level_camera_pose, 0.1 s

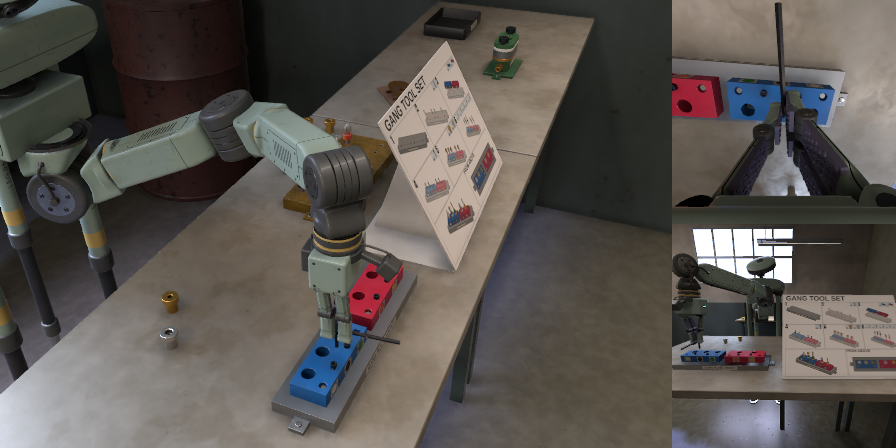R -4 655 702, 0 100 -1, -35 -1 -94, 3. Base. Camera 767, -1 56 83, 100 1 0
R499664425500600499465499406003 B500500500

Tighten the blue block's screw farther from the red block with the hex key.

R498664424500600499514499401000
